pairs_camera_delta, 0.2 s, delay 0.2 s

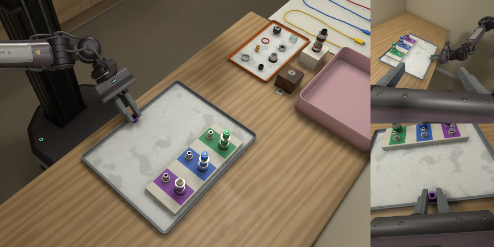R -142 -22 948, 52 82 24, -69 57 -44, 16. L 69 -391 866, -49 87 -8, -87 -49 5, 110. Camera 790, 4 -58 -81

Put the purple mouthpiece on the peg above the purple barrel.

R: position x=+27 y=+19 z=-51 rotation rx=+0.0 ry=-0.3 rz=-0.5 grip=-3 | L: position x=+0 y=+0 z=+0 rotation rx=+0.0 ry=+0.1 rz=+0.0
